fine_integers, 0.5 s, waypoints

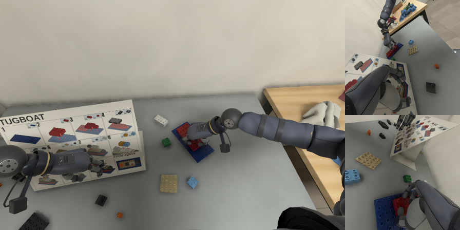R 434 -147 27, 0 1 -100, 30 95 1, 16, tips 17 25 107, 18 67 108, 6 45 63, -10 43 57, -22 42 51. L 328 243 113, 0 0 -100, -27 96 0, 43, tips 15 -17 124, 24 -75 125, 6 -76 126, -10 -40 66, -21 -39 60. Base. Camera 124 -10 665, 60 -8 -79, -13 -99 0
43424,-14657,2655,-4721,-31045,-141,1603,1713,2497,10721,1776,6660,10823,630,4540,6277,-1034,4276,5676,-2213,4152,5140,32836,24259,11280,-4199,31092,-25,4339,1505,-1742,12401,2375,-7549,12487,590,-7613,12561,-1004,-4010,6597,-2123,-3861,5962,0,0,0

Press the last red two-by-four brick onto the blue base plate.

43635,-14721,1734,-4716,-30963,19,74,1734,3698,10220,1982,5364,10218,630,4542,6268,-1041,4241,5684,-2130,4111,5201,32861,24247,11284,-4127,31130,-25,4267,1522,-1708,12402,2373,-7553,12484,587,-7607,12564,-1009,-4000,6597,-2090,-3866,5968,2,0,-3
